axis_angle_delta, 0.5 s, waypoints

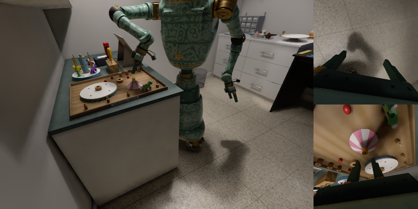R 463 -165 914, 27 -40 -88, 82 57 -1, 32. L -123 392 543, 8 46 -89, 84 45 31, 110. Base. Camera 1104 468 1233, -67 -49 -55, -56 83 -6

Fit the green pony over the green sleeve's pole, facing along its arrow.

right position: 1.1 11.7 -2.9; rotation: -0.08 -0.10 0.99 27.1
left position: 0.0 0.0 0.0
base: 0.0 0.0 0.0
